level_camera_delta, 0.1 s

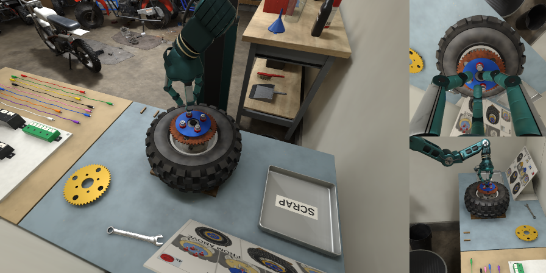R -48 356 425, 0 100 0, 97 0 -24, 23, tips 0 -20 152, 17 10 153, -17 10 153. Base. Camera 615, 1 77 64, 100 -1 0

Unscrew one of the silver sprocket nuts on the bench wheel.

R500503497500507500501t500499500i501501500m499501500 B500500500
